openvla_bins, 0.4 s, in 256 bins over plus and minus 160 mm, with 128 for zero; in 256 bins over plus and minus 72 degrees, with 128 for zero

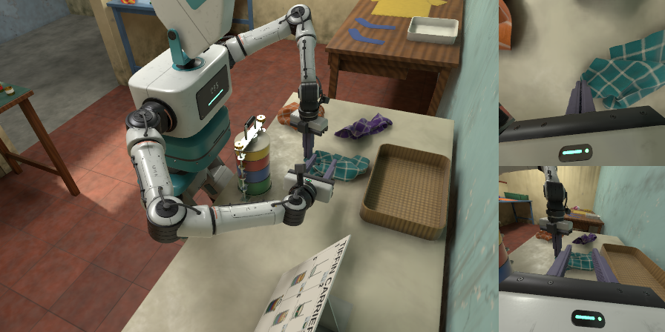R 224 -13 1045, 46 -47 75, 89 26 -38, 51. L 220 -45 1297, 10 76 64, 75 37 -55, 2. Base. Camera 855, -6 -75 -66

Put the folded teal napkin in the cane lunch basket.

128 128 128 128 128 128 101 129 129 127 128 128 128 0 128 128 128
